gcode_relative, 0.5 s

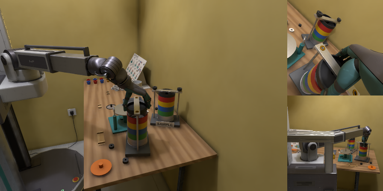R 517 -595 1003, -1 -1 -100, 100 -9 -1, 93, tips 15 -9 122, 21 100 120, 4 99 123, -12 95 120, -28 95 102. Base. Camera 204 -1240 1376, 43 80 -40, 88 -48 0

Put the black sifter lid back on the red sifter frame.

G91 G1 X0.3 Y0.2 Z-11.2 A0.1 B-0.1 C-0.5 S79.0
